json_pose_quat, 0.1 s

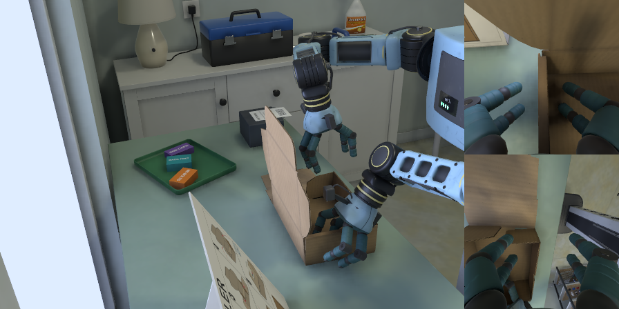R 365 -125 104, -21 11 -97, -98 -8 20, 84, tips 18 -50 131, 19 50 131, -19 50 131, -19 -48 131. L 483 105 24, 59 0 -80, -9 -99 -7, 55, tips 19 37 121, 19 -34 119, -19 -33 119, -19 34 123. Base. Camera 840 806 661, -22 -86 -46, -96 27 -6
{"right": {"position": [0.365, -0.125, 0.104], "rotation": [0.029, 0.726, -0.678, -0.115], "gripper": 0.084, "thumb": [0.018, -0.050, 0.131], "index": [0.019, 0.050, 0.131], "middle": [-0.019, 0.050, 0.131], "ring": [-0.019, -0.048, 0.131]}, "left": {"position": [0.483, 0.105, 0.024], "rotation": [0.018, -0.949, 0.053, -0.312], "gripper": 0.055, "thumb": [0.019, 0.037, 0.121], "index": [0.019, -0.034, 0.119], "middle": [-0.019, -0.033, 0.119], "ring": [-0.019, 0.034, 0.123]}, "base": [0.000, 0.000, 0.000]}

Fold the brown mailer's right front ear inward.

{"right": {"position": [0.384, -0.140, 0.106], "rotation": [-0.040, 0.841, -0.534, -0.085], "thumb": [0.018, -0.051, 0.131], "ring": [-0.019, -0.050, 0.131]}, "left": {"position": [0.476, 0.102, 0.024], "rotation": [0.017, -0.958, 0.049, -0.282], "gripper": 0.064, "thumb": [0.019, 0.041, 0.125], "index": [0.019, -0.040, 0.124], "middle": [-0.019, -0.040, 0.124], "ring": [-0.019, 0.042, 0.125]}}
